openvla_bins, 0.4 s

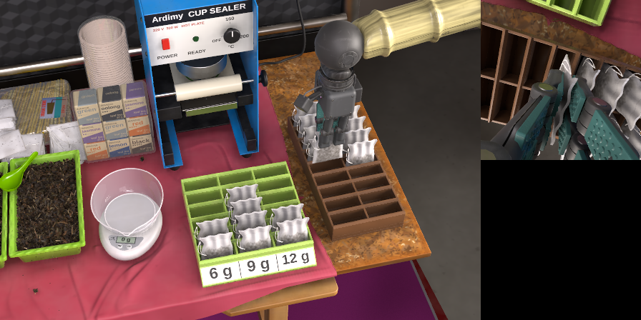R 177 -49 1575, 1 66 75, -24 -72 64, 8. Base. Camera 1274, -2 -67 -74

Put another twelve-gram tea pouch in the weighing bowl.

108 109 98 127 132 132 14 128 128 128
